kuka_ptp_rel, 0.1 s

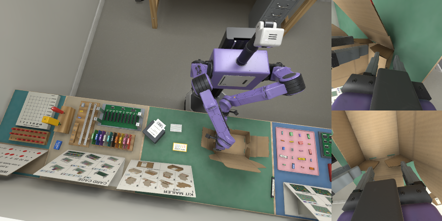R joints 139 6 30 90 -6 -70 -30, 518 -99 92, -5 1 -100, 99 -11 -5, 78. L joints 142 -9 58 116 -76 -58 41, 408 -81 72, 58 -6 -81, -81 8 -58, 42. Torso joints 640. Base. Camera 660 -410 1243, -29 -3 -96, -6 100 -2

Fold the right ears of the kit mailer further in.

R: PTP_REL {A1 -0.12, A2 0.26, A3 0.16, A4 -0.10, A5 0.79, A6 -1.06, A7 0.17}
R: GRIP(67.9)
L: PTP_REL {A1 -1.73, A2 0.14, A3 0.44, A4 0.39, A5 -3.48, A6 -2.99, A7 3.60}
L: GRIP(42.0)
SET_torso({t1 -0.9})
